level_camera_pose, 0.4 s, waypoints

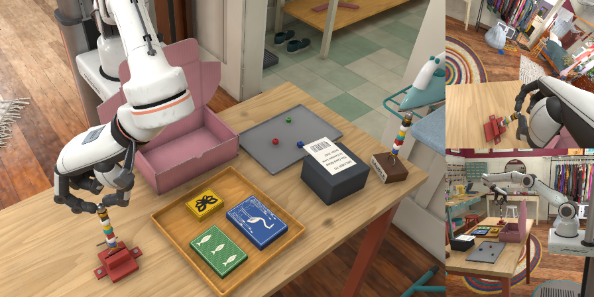R -226 597 479, -1 100 0, -97 -1 23, 0, tips 14 53 155, 35 77 158, 9 63 108, -14 58 96, -31 56 86. Base. Camera 782, 0 68 73, 100 0 0
R443649370499600500403499523000t500500500i500500500m500500500r500500500l500500500 B500500500

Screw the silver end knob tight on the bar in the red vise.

R443650370499600500403499523000t512508495i493493494m500500499
